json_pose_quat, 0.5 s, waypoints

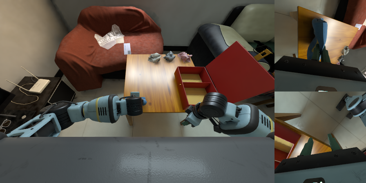R 344 -279 696, 0 1 -100, -71 71 1, 50. L 477 11 681, 56 -1 -83, 83 0 56, 7. Base. Head 0 58. Camera 207 0 1217, 53 0 -85, 0 -100 0
{"right": {"position": [0.344, -0.279, 0.696], "rotation": [0.002, -0.384, 0.923, 0.006], "gripper": 0.050}, "left": {"position": [0.477, 0.011, 0.681], "rotation": [0.207, 0.678, 0.675, 0.203], "gripper": 0.007}, "base": [0.000, 0.000, 0.000], "head": [-0.001, 1.014]}

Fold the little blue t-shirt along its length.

{"left": {"position": [0.499, 0.011, 0.713], "rotation": [0.124, 0.698, 0.695, 0.119]}}
